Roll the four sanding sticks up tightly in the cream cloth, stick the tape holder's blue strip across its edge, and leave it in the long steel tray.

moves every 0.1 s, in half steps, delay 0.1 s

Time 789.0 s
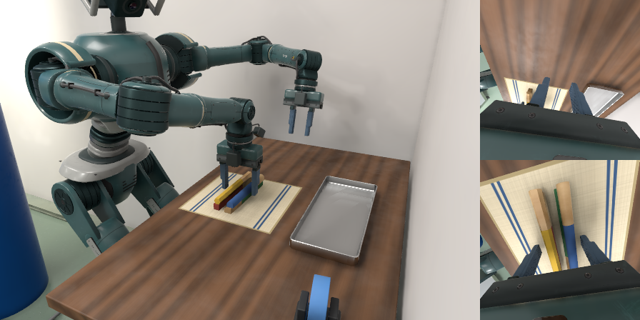C523 R498610457500600500591500457077e457537396 L544586504489597477590500456040e516532583

hold
R500500500500500500488
R500500500
hold
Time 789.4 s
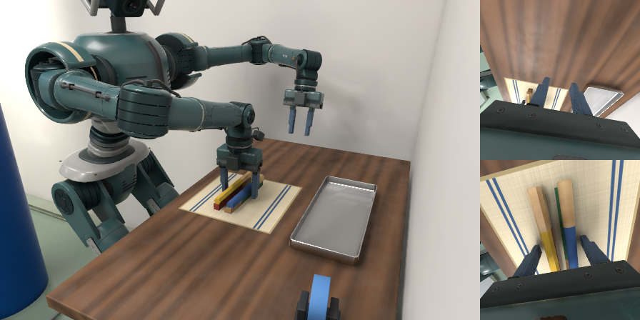C523 R498612457500600500591500459072e457538396 L544586504489597477590500456040e516532583

hold
R500500500500500500492
hold
R500500500500500500492
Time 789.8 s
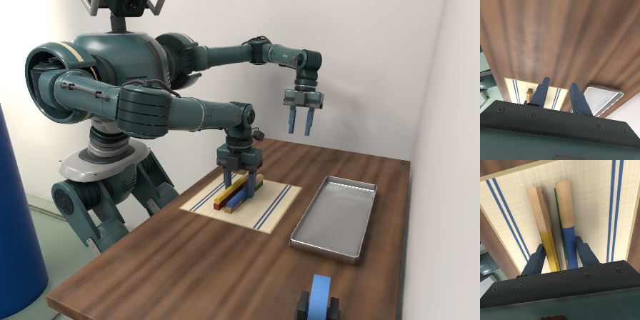C523 R498612457500600500591500458057e457538396 L544586504489597477590500456040e516532583

hold
R500500500500500500494
hold
R500500500500500500495
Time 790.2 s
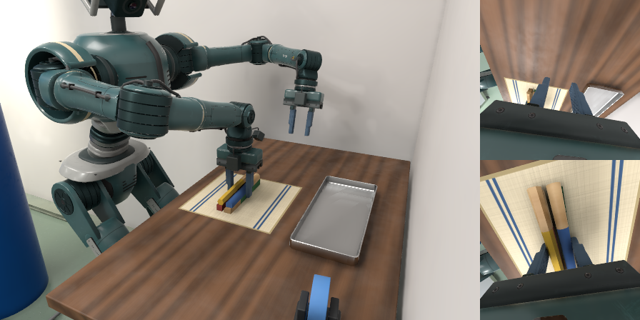C523 R498612457500600500591500458043e457538396 L544586504489597477590500456040e516532583

hold
hold
hold
R500500500500500500514
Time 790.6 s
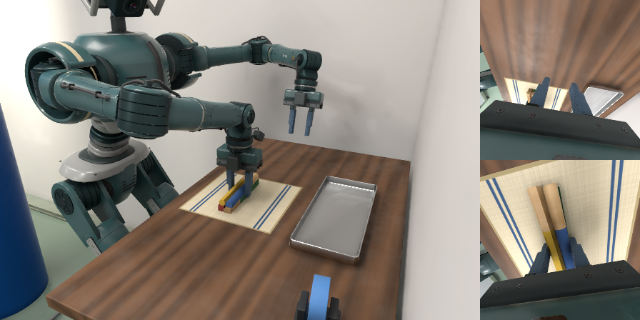C523 R498612457500600500591500458038e457538396 L544586504489597477590500456040e516532583

hold
hold
hold
R500482500 L499506486503500500483
